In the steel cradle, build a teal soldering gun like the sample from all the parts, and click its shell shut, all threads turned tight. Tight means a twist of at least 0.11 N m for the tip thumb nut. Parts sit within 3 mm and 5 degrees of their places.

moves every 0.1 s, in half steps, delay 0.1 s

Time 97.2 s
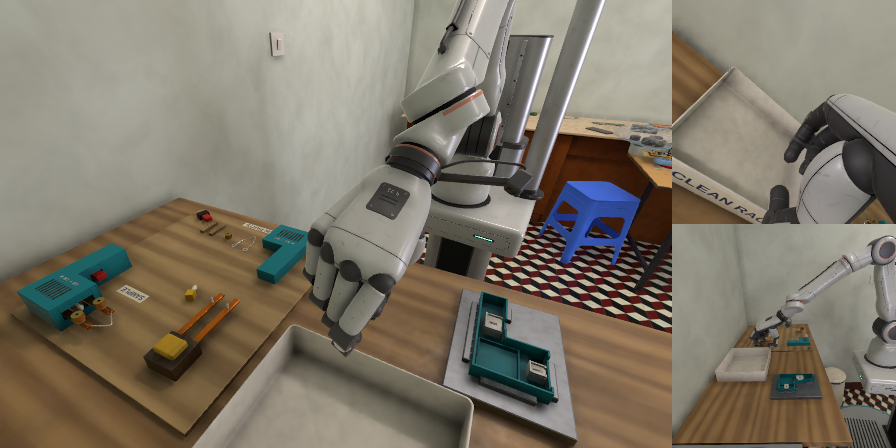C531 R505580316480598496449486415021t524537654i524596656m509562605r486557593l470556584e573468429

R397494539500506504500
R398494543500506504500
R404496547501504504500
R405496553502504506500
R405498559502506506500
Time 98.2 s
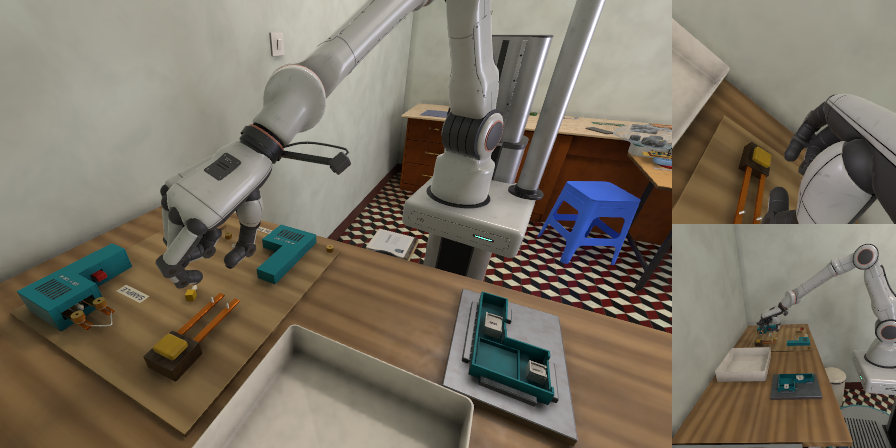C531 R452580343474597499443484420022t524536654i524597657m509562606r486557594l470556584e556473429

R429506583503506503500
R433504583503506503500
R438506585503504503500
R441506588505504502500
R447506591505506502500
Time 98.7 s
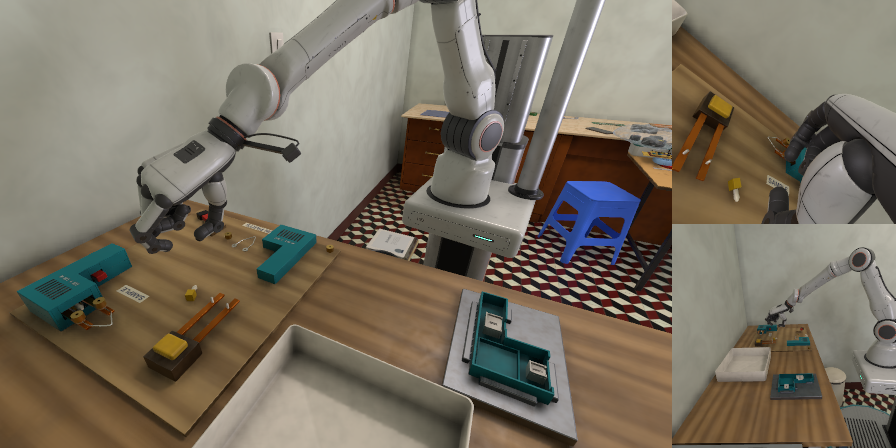C531 R432581365472596502440484422022t524536654i524597657m509562606r486557594l470556584e548475434

R449508592507506502500
R452508595507506502500
R459510597506506500500
R463512600508506499500
R467514600508506499500
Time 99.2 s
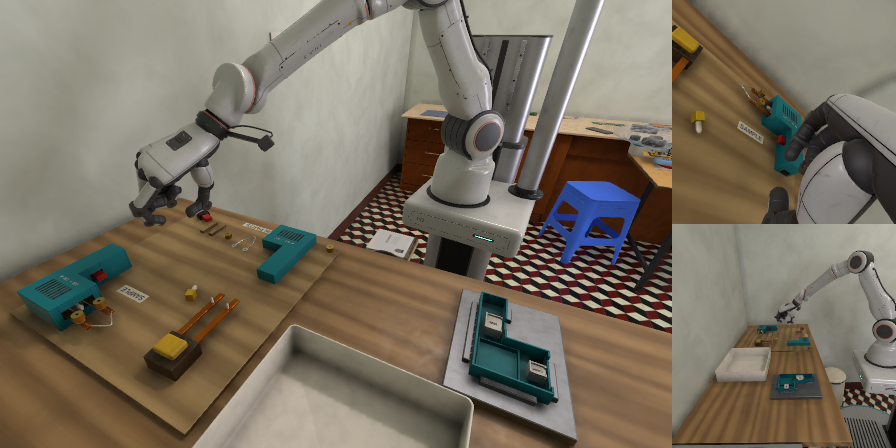C531 R418584391472596508436488424022t524536654i524597657m509562606r486557594l470556584e542477439

R472514600508506499500
R478518600508506499500
R481520601508506499500
R485524597507506497500
R491528589507506497500
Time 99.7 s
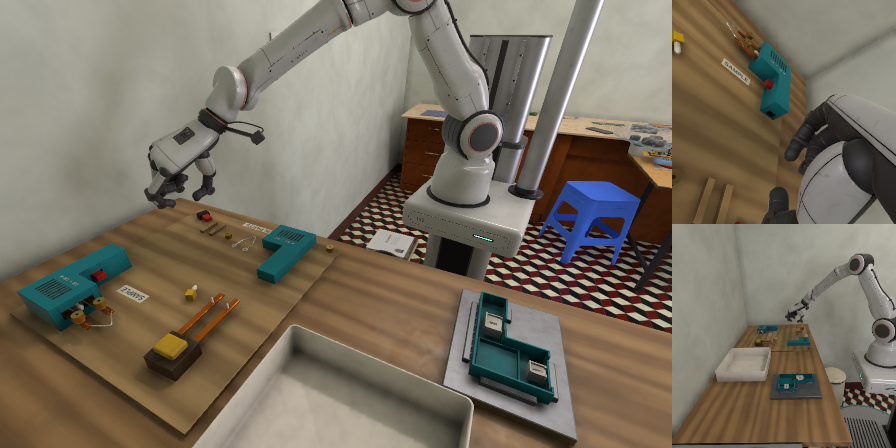C531 R409590422475595517432495427022t524536654i524597657m509562606r486557594l470556584e535481448

R494532575507504497500
R498530556506502498500
R501526532504502499500
R503520514
hold
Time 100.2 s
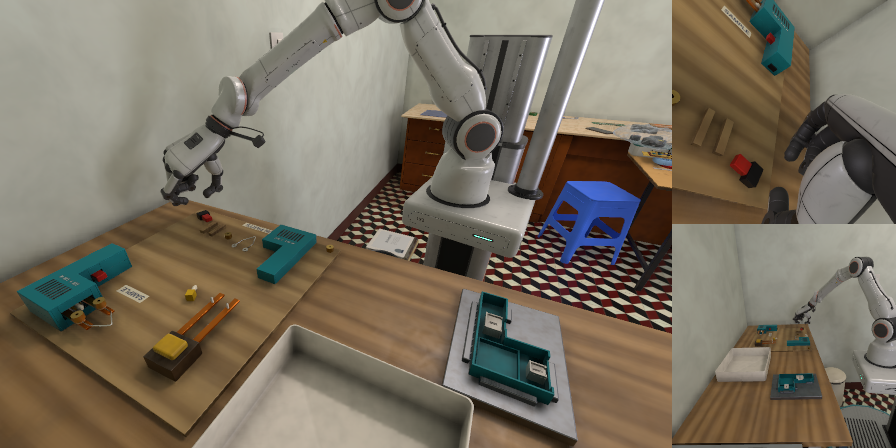C531 R408598437478595521430499429022t524536654i524597657m509562606r486557594l470556584e532483452

hold
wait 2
R502498499
hold
R504498499
R506498498
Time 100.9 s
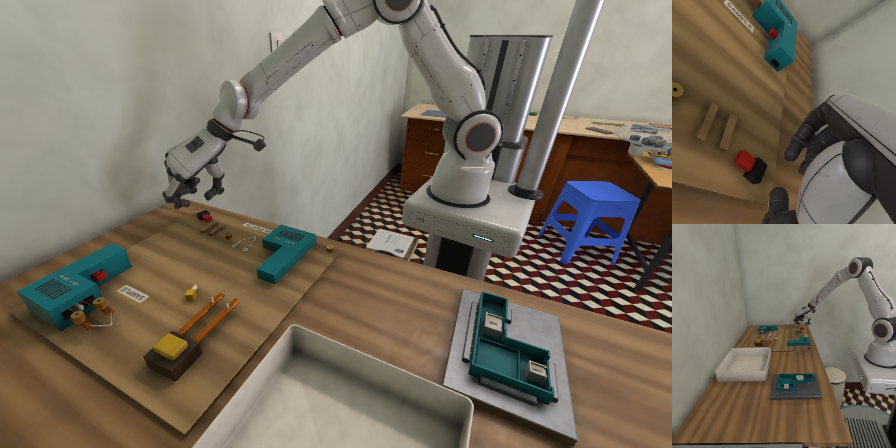C531 R408599438478595522430500429022t524536654i524597657m509562606r486557594l470556584e531483452

hold
hold
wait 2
R504502499
R505506496
R505506496
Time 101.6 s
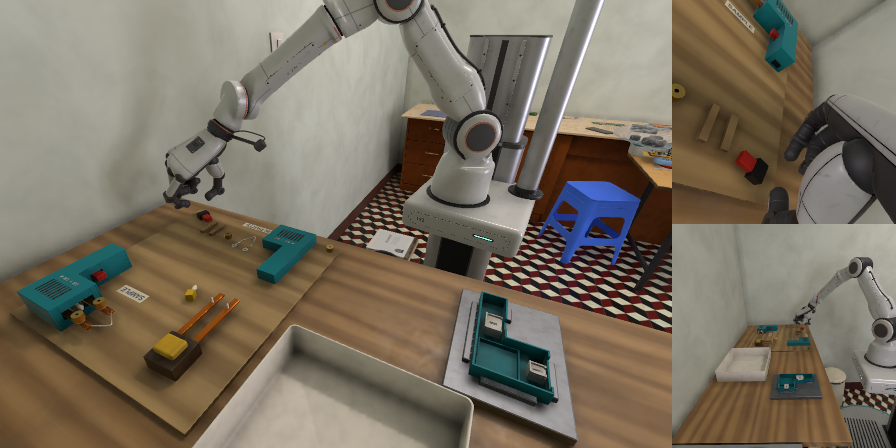C531 R408600437478595521430500429022t524536654i524597657m509562606r486557594l470556584e531483452

R505504496
R505506496
R505506496
R505506496
R505504496
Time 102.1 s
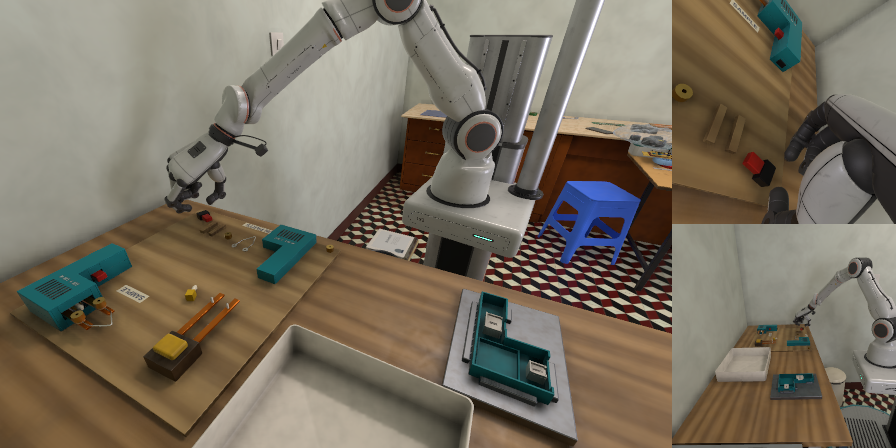C531 R409602436478595522430500429022t524536654i524597656m509562606r486557594l470556584e531484451

R505506496
R505506496
R505508496
R507508495
R507508495
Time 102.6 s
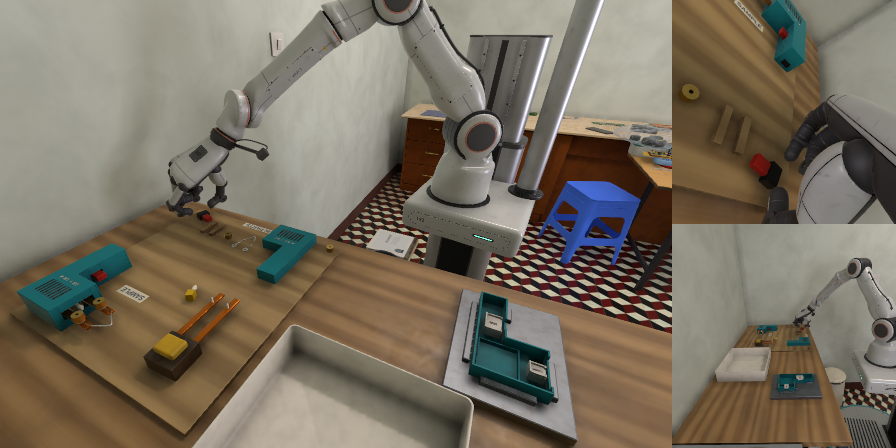C531 R410604435478595522430500429022t524536654i524597656m509562606r486557594l470556584e530484451

R505506496
R504506499
R502506499
hold
hold
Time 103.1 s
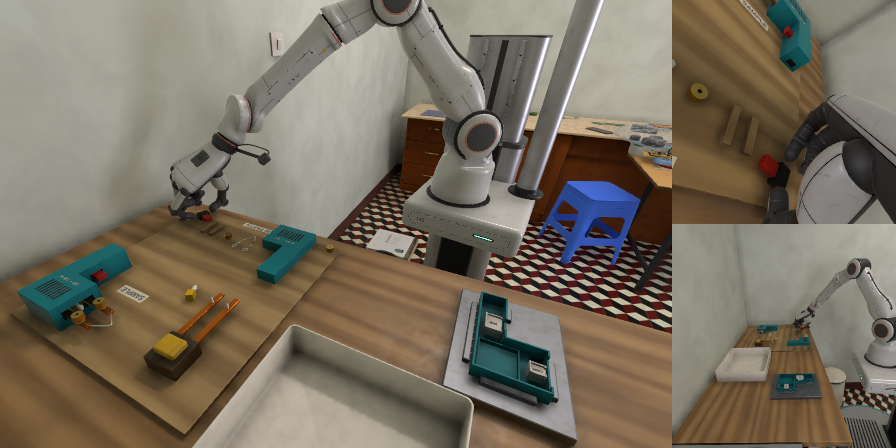C531 R410607434478595522430500429022t524536654i524597657m509562606r486557594l470556584e530485450

hold
Rt500508501i500495500
hold
Rt500506500i500495500
Rt500501500i500495500
Ri501495500
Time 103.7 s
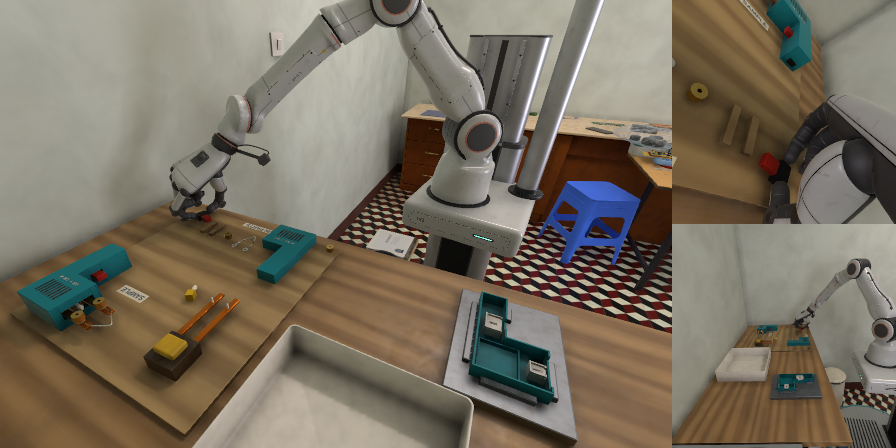C531 R410607434478595522430500429012t524543655i524592657m509562606r486557594l470556584e530485450

Rt500501500i501495500
Rt500498499i500499499
Rt501502498i501497498m500500498r500500498l500500499
Rt501506497i501494497m500499495r500500496l501500496
Rt501508497i501492497r500500496
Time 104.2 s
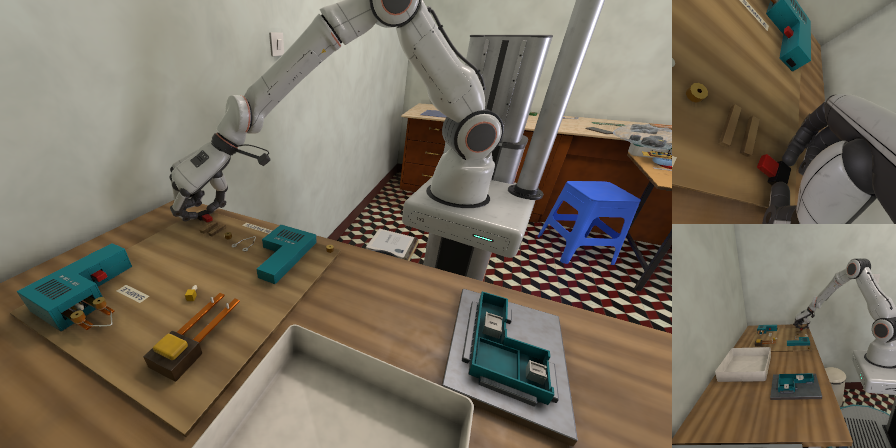C531 R410607434478595522430500429011t524543654i525588656m509562603r486557592l470556583e530485450

Rm500500495r500500496l501501496
Rt501509497i501492497m500500495r500500496l501501496
Rr500500496
Rm500500496r500501496l500501497
Rm500500496r499501496l500501497
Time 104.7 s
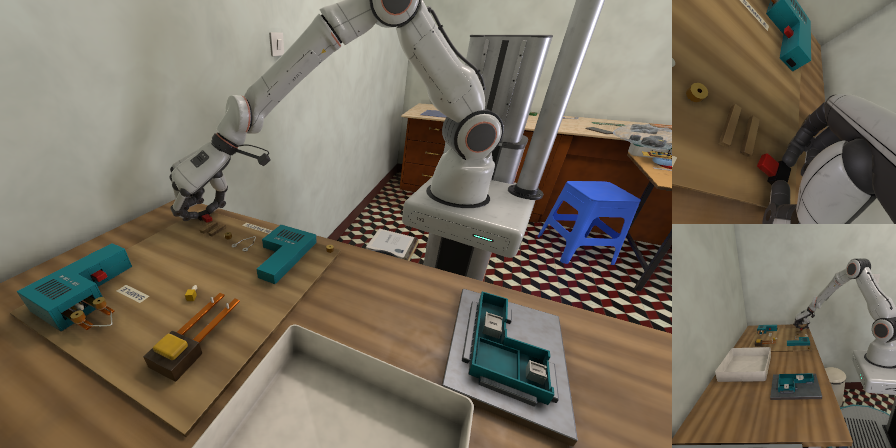C531 R410607434478595522430500429009t525544654i525587656m509561596r486557585l470557577e530485450

R504490499
R505468496m500501496r499501497l500501497
R511452479
R524452446500498500500
R540464419501496497500m500502498r500502498l500501499
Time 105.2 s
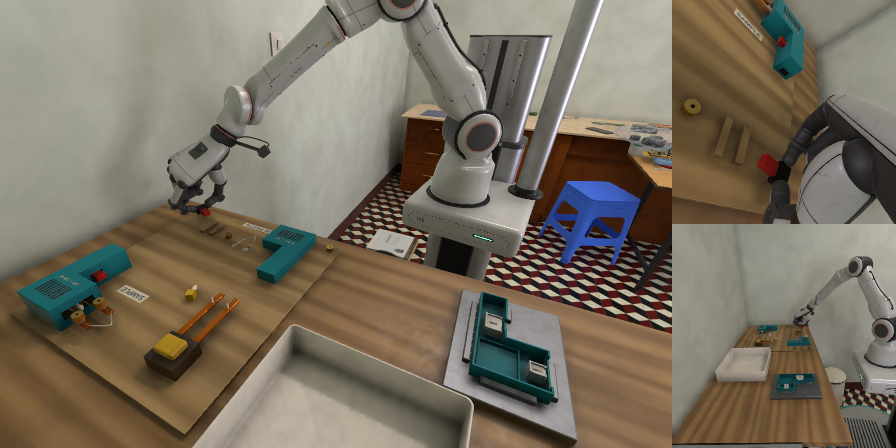C531 R412600431478595521430499429010t525544654i525587656m509562591r486558581l469559573e533482450

R546472408501496497500
R548476407499496498500
R553482407499496496500
R556484410499496496500
R559484412499494498500
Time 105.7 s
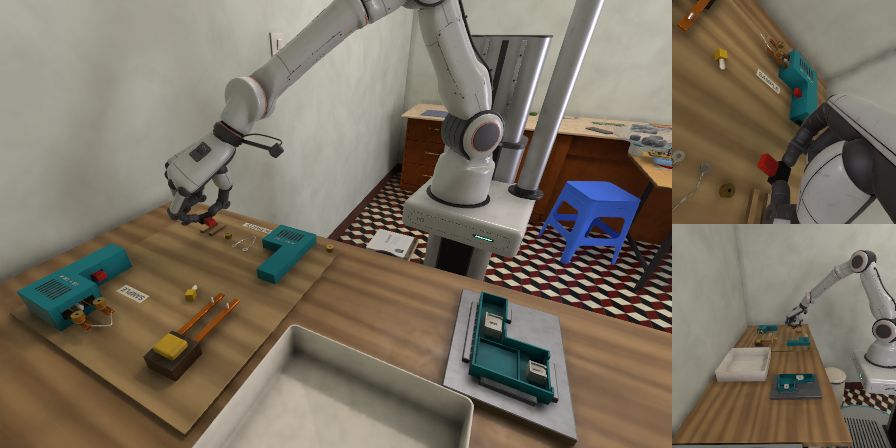C531 R425594406479595521432501426011t525544654i525587656m509564589r486560580l469560572e542477442

R564486414499494498500
R565488418499496496500
R568486419499496496500
R571488422499496496500
R575488422499494496500
